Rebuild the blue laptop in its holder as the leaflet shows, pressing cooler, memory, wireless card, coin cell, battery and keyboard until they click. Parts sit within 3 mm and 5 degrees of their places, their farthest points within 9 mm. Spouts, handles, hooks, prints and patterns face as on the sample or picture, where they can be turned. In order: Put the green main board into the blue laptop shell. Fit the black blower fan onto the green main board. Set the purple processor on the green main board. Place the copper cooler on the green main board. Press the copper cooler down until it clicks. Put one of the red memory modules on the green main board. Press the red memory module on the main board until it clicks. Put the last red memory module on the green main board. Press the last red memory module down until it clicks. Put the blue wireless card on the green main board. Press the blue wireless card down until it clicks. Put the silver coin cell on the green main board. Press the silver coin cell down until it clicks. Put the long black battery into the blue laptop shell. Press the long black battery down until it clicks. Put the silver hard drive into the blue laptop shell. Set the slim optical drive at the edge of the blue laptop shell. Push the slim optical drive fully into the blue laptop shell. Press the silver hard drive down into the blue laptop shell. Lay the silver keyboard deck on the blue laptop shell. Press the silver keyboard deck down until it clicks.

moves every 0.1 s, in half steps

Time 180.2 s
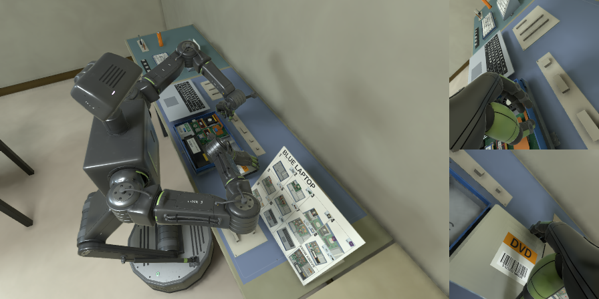C551 R514722404505599489589501546096t515478618i521615619m504614621r488614618l472606601e511659323 L502713478500600500545500411016t515469624i523438625m506437625r490460566l479461559e459640499

hold
Rt498528506m501487502r500490503
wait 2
R495510497503500502500
R492522497507500504500
R493528496
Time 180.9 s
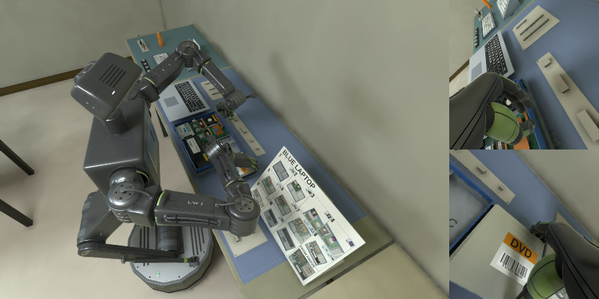C551 R514724404503600491589501546096t515478618i521614619m504614621r488613618l472606601e510662322 L502713478500600500545500411016t515469624i523438625m506437625r490460566l479461559e459640499

R497524498504500501500
R498514499
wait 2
Rt498527506i498479506
hold
R497496501
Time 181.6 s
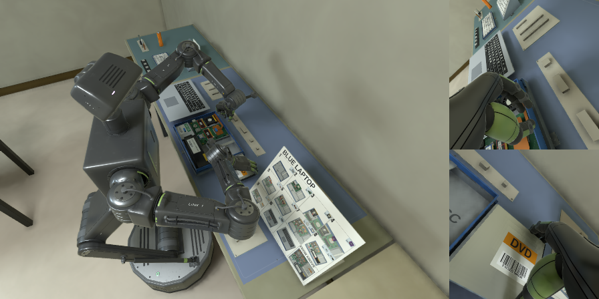C551 R513729404503600493589501546096t515478618i521614619m504614621r488613618l472606601e510664321 L502713477500600500545500411016t515469624i523438625m506437625r490460566l479461559e459640499

R498496503500498500500
R495496511
R491496518
R485496526t498526506r501489504
R480496534
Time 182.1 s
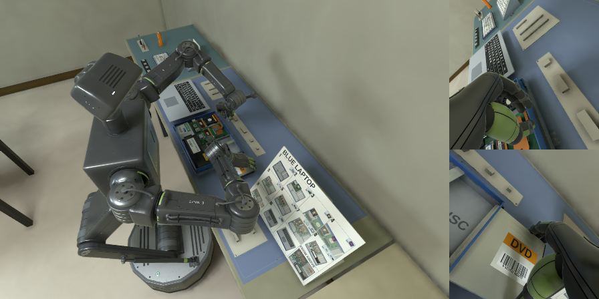C551 R511729408503600493588501547096t515478618i521614619m504613621r487613618l472606601e510665326 L502713477500600500545500411016t515469624i523438625m506437625r490460566l479461559e459640499

R476496539e501502546
R475496541e500500548
R475496541r501488504e498502547
R475496541e496506545
R478496536e496506538
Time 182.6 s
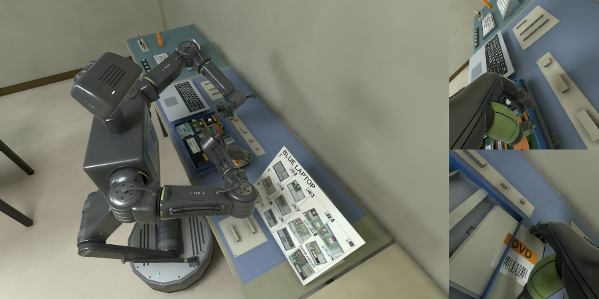C551 R506729418503600493588501547096t514478618i520614619m504613621r487613619l472606601e510666337 L502713477500600500545500411016t515469624i523438625m506437625r490460566l479461559e459640499

R481496528r501487504e496502531
R487494516
R494494506
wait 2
R496496499t498513504i499490503m501494501r501493502
R499496494t499500500i500500501m500500501r500500501
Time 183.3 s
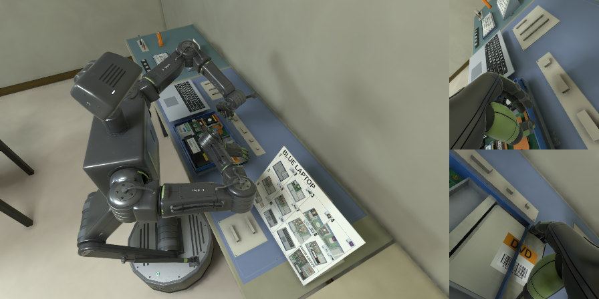C551 R505729421503600493588501547096t515478618i520614619m504613621r487613619l472606601e510666342 L502713477500600500545500411016t515469624i523438625m506437625r490460566l479461559e459640499

R507496478t500498499i500502499m500502499r500502499l500502499
R516496458t499496497i500503497m500504497r500504497l500505497
R525498444t499492494i500510492m500506494r500511491l500510492
R523500441t499490490i500512490m500511491r500514489l499513488
R502502446502498501500t500494493i500507494m500510492r500510492
